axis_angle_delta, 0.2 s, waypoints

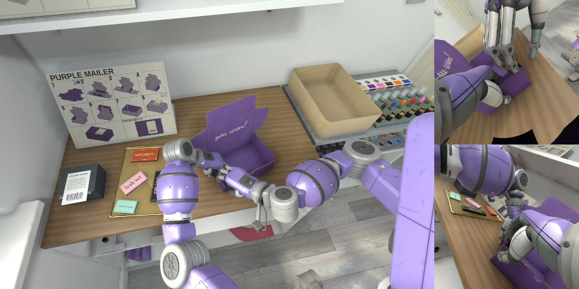R 509 122 885, 39 16 -91, 83 35 42, 41, tips 15 19 124, 21 74 125, 4 74 125, -13 75 122. L 587 135 826, -2 3 -100, 5 100 2, 5, tips 16 -48 122, 20 -69 125, 4 -68 124, -12 -66 120. Base. Camera 253 271 1548, 52 -24 -82, -41 -91 0

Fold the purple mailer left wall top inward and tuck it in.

right position: -0.1 -0.9 -0.6; rotation: 0.00 0.00 1.00 5.0; thumb: 0.0 0.0 0.0
left position: 0.0 0.0 -0.2; rotation: -0.05 -0.93 0.37 0.1; gripper: 0.0; thumb: -0.1 -1.3 -0.6; index: 0.0 1.5 -0.5; middle: 0.1 0.5 -0.2; ring: 0.0 0.3 -0.1
base: 0.0 0.0 0.0
